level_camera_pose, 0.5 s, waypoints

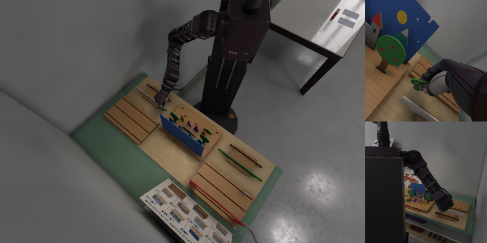R -123 997 564, -10 99 -11, -63 -15 -76, 0, tips 13 32 104, 21 44 105, 5 44 105, -8 35 47, -18 35 43. Base. Camera 1953, 0 90 43, 100 0 0
R469749391490599489437485424000t500500500i500500500m500500500r500500500l500500500 B500500500

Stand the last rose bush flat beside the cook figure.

R499750388488598486438481424000t501511496i498494497m500495498r500499500
